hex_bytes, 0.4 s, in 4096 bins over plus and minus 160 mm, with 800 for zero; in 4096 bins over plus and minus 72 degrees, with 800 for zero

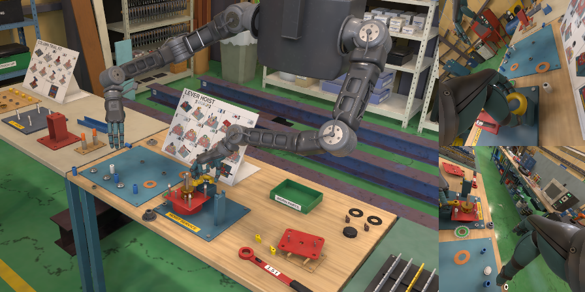R -345 729 1445, 1 100 0, 17 0 -99, 96, tips 15 -12 123, 21 106 124, 4 106 125, -13 107 122. L -32 874 1412, -7 100 -5, 99 6 -11, 51, tips 15 -10 124, 24 -76 125, 6 -77 124, -10 -42 56. Base. Camera 947, 1 46 89, 100 -2 0

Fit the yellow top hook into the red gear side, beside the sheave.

8008008008008008000008008008008008008008008008008008008007F77FE8138037FD7FE9E8800800800800800800800800800800800800800800800
